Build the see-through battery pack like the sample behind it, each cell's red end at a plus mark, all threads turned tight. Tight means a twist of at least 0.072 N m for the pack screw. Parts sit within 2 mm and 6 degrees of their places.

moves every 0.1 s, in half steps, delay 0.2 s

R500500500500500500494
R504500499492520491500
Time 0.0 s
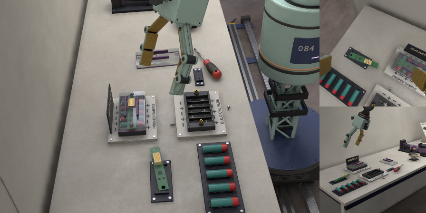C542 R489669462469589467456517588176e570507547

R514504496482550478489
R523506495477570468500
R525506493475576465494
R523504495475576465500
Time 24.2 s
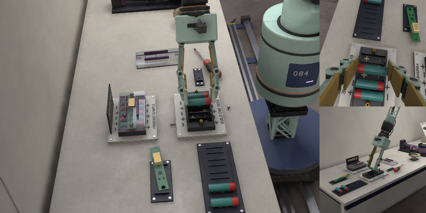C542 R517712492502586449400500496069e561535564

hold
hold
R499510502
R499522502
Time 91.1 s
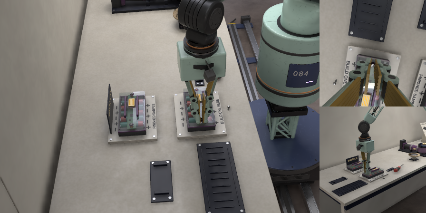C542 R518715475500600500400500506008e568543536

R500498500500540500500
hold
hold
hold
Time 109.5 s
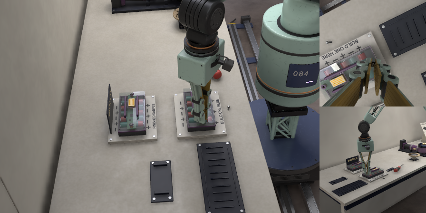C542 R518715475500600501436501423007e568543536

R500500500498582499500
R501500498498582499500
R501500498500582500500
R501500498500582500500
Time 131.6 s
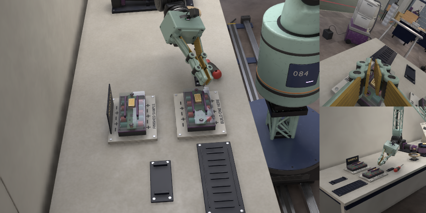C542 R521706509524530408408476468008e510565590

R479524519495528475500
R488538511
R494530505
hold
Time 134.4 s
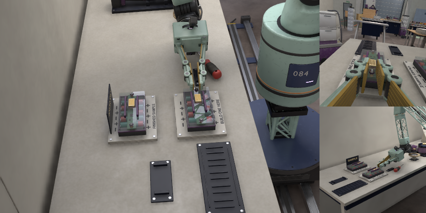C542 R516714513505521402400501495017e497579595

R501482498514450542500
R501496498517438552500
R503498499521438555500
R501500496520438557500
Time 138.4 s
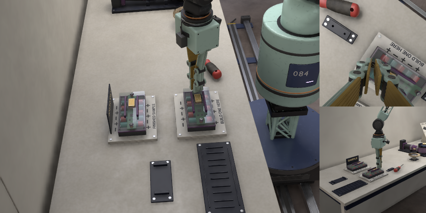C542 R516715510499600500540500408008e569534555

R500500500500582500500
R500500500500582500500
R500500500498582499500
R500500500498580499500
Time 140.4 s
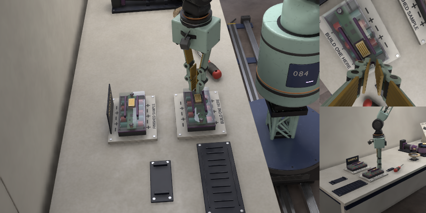C542 R516715510500600501419500559014e568535555

hold
R500488500
R500478500500494500500
R500480500499466502500
R500494500500434500500
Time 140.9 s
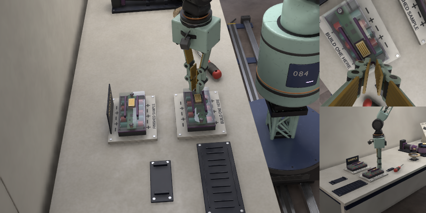C542 R516714510500600501419500558013e569534556

R500500500500418500500
R498500499500416500500
R500500500500418500500
R500502500500418500500
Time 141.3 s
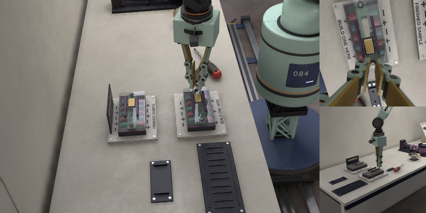C542 R516712510500600500401500514013e570533557

R500500500500418500500
R500500500500418500500
R500500500500416500500
R500500500500416500500
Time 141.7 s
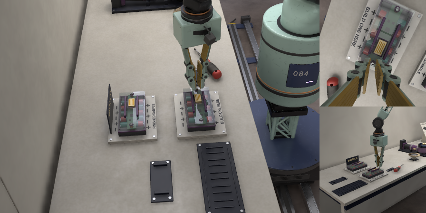C542 R516712510499600500411499455013e570533557

R500500500500418500500
R500500500500418500500
R500500500500418500500
R500500500500418500500
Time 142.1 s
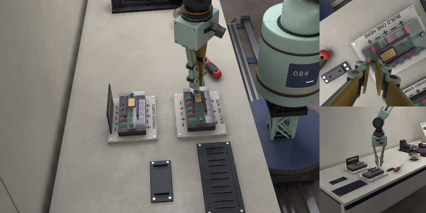C542 R516712510499600500453499411013e570533557

R500500500502418501500
R500500500502418501500
R500500500500416500500
R500500500500416500500
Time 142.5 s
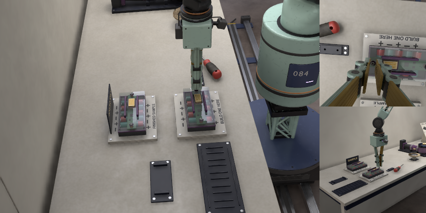C542 R516712510499600500513500401013e570533557

R500500500500418500500
R500500500500418500500
R500500500500418500500
R500500500500418500500
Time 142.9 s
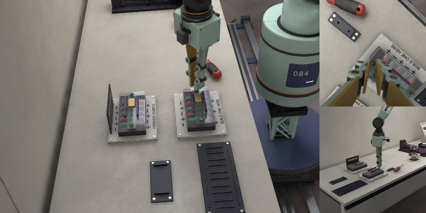C542 R516712510500600500568500427013e570533557

R500500500500416500500
R500500500500416500500
R500500500500418500500
R500500500500418500500
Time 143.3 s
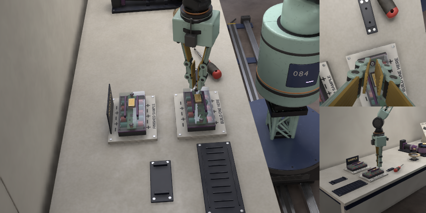C542 R516712510500600499598500480013e570533557

R500500500500418500500
R500500500500418500500
R500500500500418500500
R500500500500416500500
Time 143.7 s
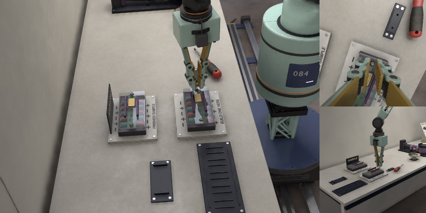C542 R516712510500600499592500540013e570533557

R500500500500416500500
R500500500500418500500
R500500500500418500500
R500500500500418500500
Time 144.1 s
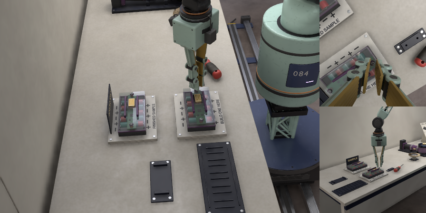C542 R516712510501600500552500586013e570533557

R500500500500418500500
R500500500500418500500
R500500500500418500500
R500504500500428500500
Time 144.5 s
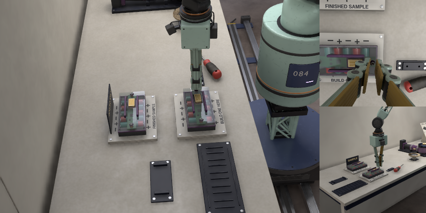C542 R516712510501600500501500600013e570533557

R500514500500458500500
R500520500500486500500
R500516500
R500504500500502500487
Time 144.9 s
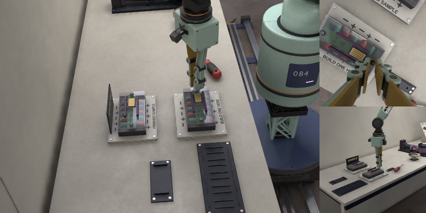C542 R516714510500600501453500588013e568535555

hold
hold
hold
hold
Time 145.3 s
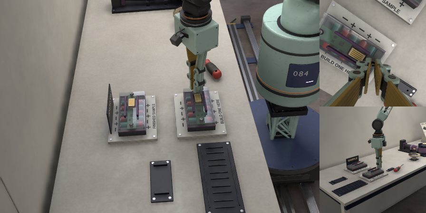C542 R516715510501600501453500588008e568535555

hold
R500500500500534500500
R500500500500568500500
R500500500500582500500
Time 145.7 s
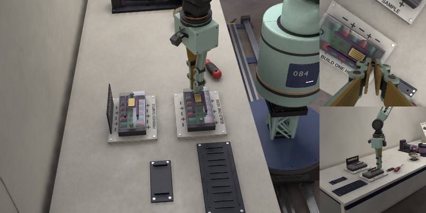C542 R516715510500600501462500592008e568535555

R500500500500582500500
R500500500500582500500
R500500500500584500500
R500500500500584500500
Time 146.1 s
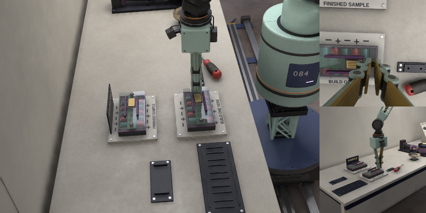C542 R516715510501600500522500598008e568535555

R500500500500582500500
R500500500500582500500
R500500500500582500500
R500500500500582500500
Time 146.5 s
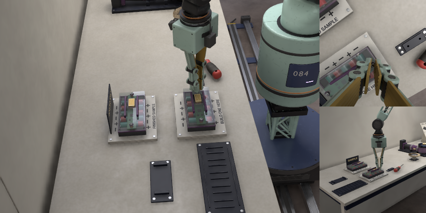C542 R516715510501600500574500567008e568535555

R500500500500582500500
R500500500500584500500
R500500500500584500500
R500500500500582500500
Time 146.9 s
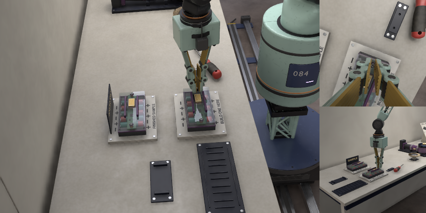C542 R516715510500600499598500519008e568535555

R500500500500582500500
R500500500500582500500
R500500500501584498500
R500500500501584498500
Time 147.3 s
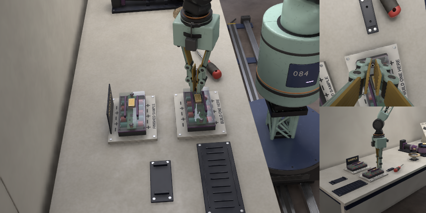C542 R516715510500600499588500452008e568534555

R500500500500582500500
R500500500499582502500
R500500500500582500500
R500500500501584498500
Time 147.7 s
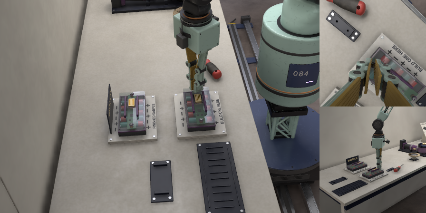C542 R516715510499600500544500410008e568534555

R500500500500584500500
R500500500499582502500
R500498500498582499500
R500498500499584497500
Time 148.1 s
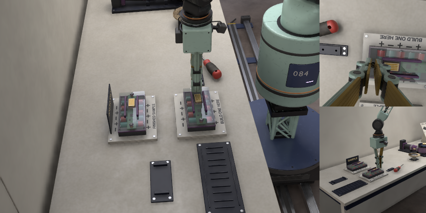C542 R516715510499600500484500401008e569534555

R500498500500584500500
R500498500501582503500
R500498500500582500500
R500498500499582497500
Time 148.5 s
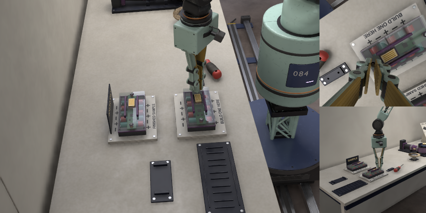C542 R516715510499600501429500429008e569535555

R500498500500582500500
R500498500501584503500
R500498500499584502500
R500498500498582499500
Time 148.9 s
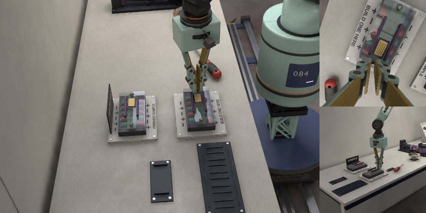C542 R516715510499600501401499483008e568535555

R500498500498582499500
R500498500502582501500
R500500500502570501500
R500500500500540500500
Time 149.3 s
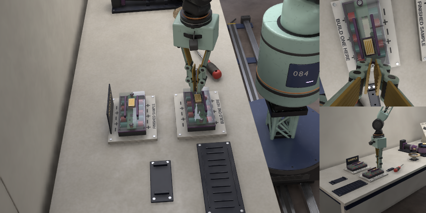C542 R516715510500600500407500536007e568535555

R500500500498512499510
R500500500498500499505
hold
R500500500
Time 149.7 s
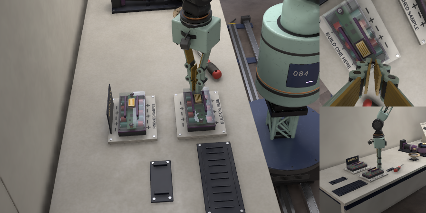C542 R516715510500600500419500558011e568535555

hold
hold
R500488500
R500478500500494500500
R500480500499466502500
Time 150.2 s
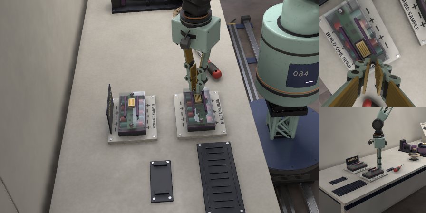C542 R516715510501600500418500558013e568534556

R500494500500436500500
R500502500502420501500
R498502499500416500500
R500500500500418500500
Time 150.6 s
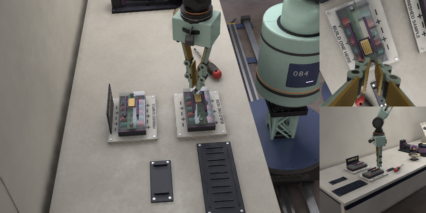C542 R516712510500600500404500530013e570533557

R500500500500418500500
R503500499500418500500
R500500500500416500500
R500500500500416500500
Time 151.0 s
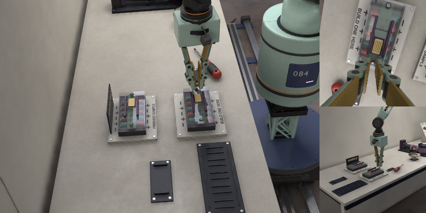C542 R516712510500600500405500469013e570533557

R500500500500418500500
R500500500500418500500
R500500500500418500500
R500500500500418500500
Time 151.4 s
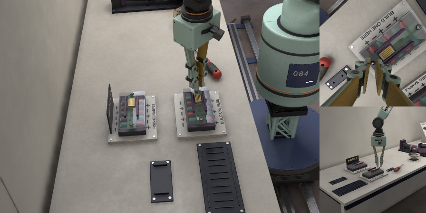C542 R516712510499600500441500420013e570533557

R500500500500418500500
R500500500500418500500
R500500500500418500500
R500500500500416500500
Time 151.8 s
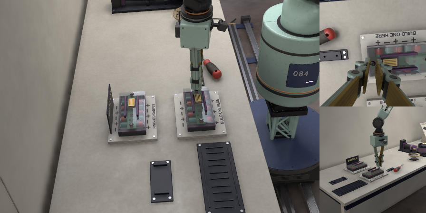C542 R516712510500600499498499400013e570533557

R500500500500416500500
R500500500500418500500
R500500500500418500500
R500500500500418500500
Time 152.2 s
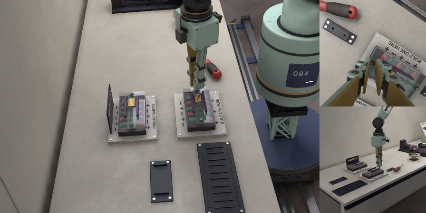C542 R516712510500600499550499413013e570533557

R500500500500418500500
R499500502500418500500
R499500502500418500500
R500500500500416500500
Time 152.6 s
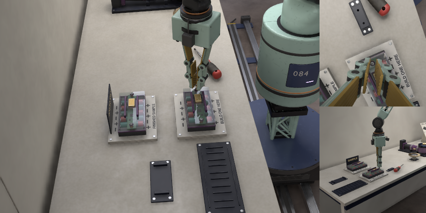C542 R516712510500600499594499465013e570533557

R501500498500416500500
R500500500500418500500
R500500500500418500500
R500500500499418502500
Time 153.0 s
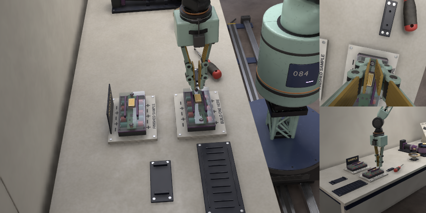C542 R516712510501600500598499518013e570533557

R500500500499418502500
R500500500500418500500
R498500499500418500500
R500500500500418500500
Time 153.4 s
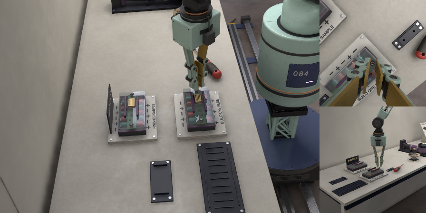C542 R516712510500600500564500577013e570533557

R500500500500416500500
R500500500500416500500
R500500500500418500500
R500500500500418500500
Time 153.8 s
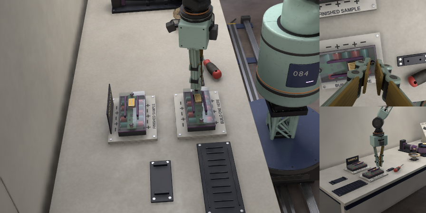C542 R516712510500600500508500600013e570533557

R500504500500428500500
R500514500500458500500
R500520500
R500516500
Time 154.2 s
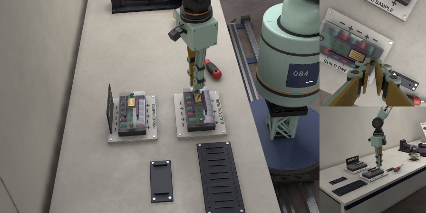C542 R516712510500600500454500589013e569534556

R500504500500502500487
hold
R500500500
hold
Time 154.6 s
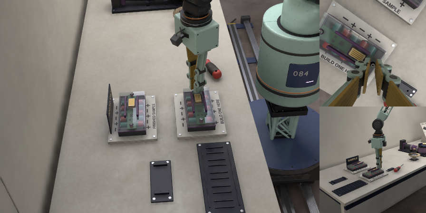C542 R516715510500600500453500588011e568535555

hold
hold
R502500501500534500500
R502500501500568500500
R502500501500582500500
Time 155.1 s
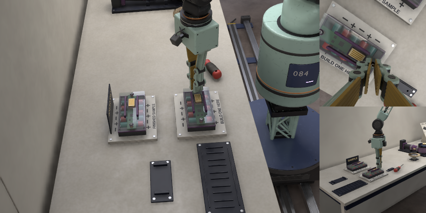C542 R516715510500600500455500589008e568535555

R500500500500584500500
R500500500500584500500
R500500500500584500500
R502500501500584500500
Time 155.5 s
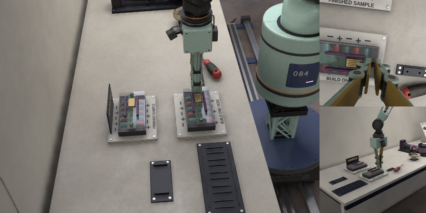C542 R516715510500600500514500599008e568535555

R500500500498584499500
R500500500498582499500
R500500500500582500500
R501500498502582501500
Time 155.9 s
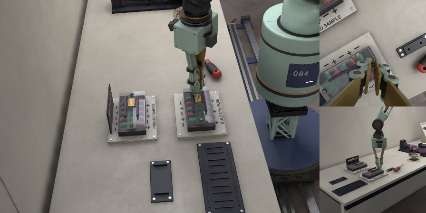C542 R516715510500600499569500572008e568535556

R501500498500582500500
R501500498499582497500
R500500500498584499500
R500500500500584500500
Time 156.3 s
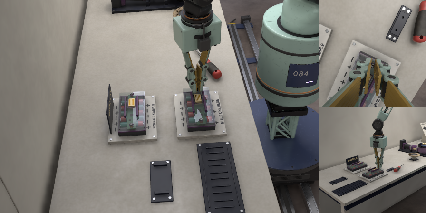C542 R516715510500600500598500520008e568535555

R500500500499582502500
R501500498498582499500
R501500498501584498500
R500500500501584498500
